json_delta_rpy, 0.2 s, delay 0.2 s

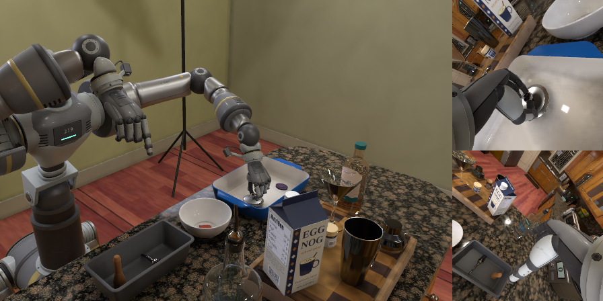R 600 -72 361, 0 0 -100, 100 0 0, 61, tips 13 -11 103, 13 89 104, 5 36 63, -9 34 55, -18 33 51. L 632 362 29, 0 0 -100, -86 50 0, 8, tips 14 -24 90, 15 -52 92, 5 -36 58, -8 -33 52, -18 -33 47. Camera 1203 -535 718, -55 71 -44, 78 62 3

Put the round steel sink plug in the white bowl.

{"left": {"position": {"x": 0.2, "y": 0.1, "z": 14.2}, "grip": 0.00, "middle": {"middle_x": 0.0, "middle_y": 0.0, "middle_z": -1.6}, "ring": {"ring_x": 0.0, "ring_y": 0.1, "ring_z": -0.9}, "little": {"little_x": -0.9, "little_y": -1.0, "little_z": -1.2}}}
